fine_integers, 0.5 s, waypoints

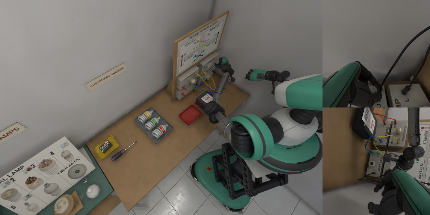R 481 -212 204, 69 -32 -65, 35 93 -8, 14, tips 15 26 124, 15 67 126, 7 44 74, -10 40 66, -21 39 59. L 699 -78 170, 72 23 -65, -47 86 -20, 1, tips 11 -34 124, 16 -56 126, 6 -45 63, -10 -43 56, -22 -42 51. Base. Camera -120 605 1053, 54 -12 -84, -28 -96 -4
48125,-21220,20393,3701,22637,-2842,1444,1509,2629,12436,1509,6749,12572,662,4398,7398,-991,3990,6579,-2111,3934,5928,69947,-7815,16987,-6622,21844,220,96,1089,-3446,12450,1608,-5569,12560,650,-4515,6333,-1024,-4292,5633,-2227,-4174,5121,0,0,0

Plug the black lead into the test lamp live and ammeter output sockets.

48178,-21200,20369,3699,22639,-2848,1498,1525,2676,12435,1488,6802,12525,653,4417,7364,-1002,4060,6503,-2149,3935,5861,70093,-7748,16974,-6619,21836,212,177,1079,-3315,12467,1608,-5649,12550,650,-4518,6411,-1032,-4306,5610,-2163,-4186,5179,2,-2,3
